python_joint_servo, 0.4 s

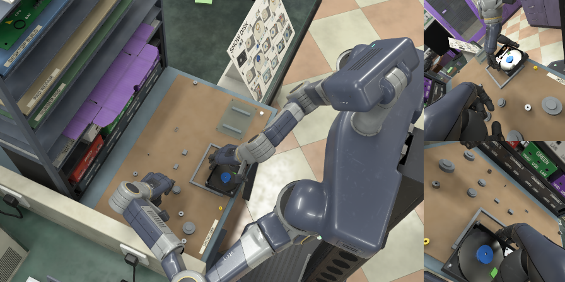R joints 27 28 -96 110 0 -98 74, 333 3 918, -14 0 -99, 99 -3 -14, 96, tips 15 -14 122, 21 108 123, 4 107 125, -13 107 121, -29 103 103. L joints 53 72 -92 76 109 -77 -82, 468 199 984, -1 0 -100, 17 98 0, 10, tips 17 -29 106, 18 -65 107, 6 -43 74, -10 -40 66, -21 -39 60. Torso joints 692. Base. Camera 129 654 2359, 18 -45 -88, -91 -42 3
right.servo_j([0.467, 0.483, -1.680, 1.912, -0.003, -1.708, 1.294])
right.gripper.move(0.096)
right.move_thumb(0.015, -0.014, 0.122)
right.move_index(0.021, 0.108, 0.123)
right.move_middle(0.004, 0.107, 0.125)
right.move_ring(-0.013, 0.107, 0.121)
right.move_little(-0.029, 0.103, 0.103)
left.servo_j([0.920, 1.250, -1.604, 1.326, 1.908, -1.336, -1.430])
left.gripper.move(0.010)
left.move_thumb(0.017, -0.029, 0.106)
left.move_index(0.018, -0.065, 0.107)
left.move_middle(0.006, -0.043, 0.074)
left.move_ring(-0.010, -0.040, 0.066)
left.move_little(-0.021, -0.039, 0.060)
torso.move(0.692)
base.move(0.000, 0.000, 0.000)

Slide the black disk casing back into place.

right.servo_j([0.467, 0.483, -1.681, 1.913, -0.004, -1.708, 1.294])
right.gripper.move(0.087)
right.move_thumb(0.015, -0.005, 0.125)
right.move_index(0.021, 0.104, 0.125)
right.move_middle(0.004, 0.103, 0.126)
right.move_ring(-0.013, 0.102, 0.121)
right.move_little(-0.028, 0.101, 0.104)
left.servo_j([0.921, 1.251, -1.605, 1.328, 1.908, -1.336, -1.429])
left.move_index(0.017, -0.064, 0.107)
left.move_little(-0.021, -0.039, 0.059)
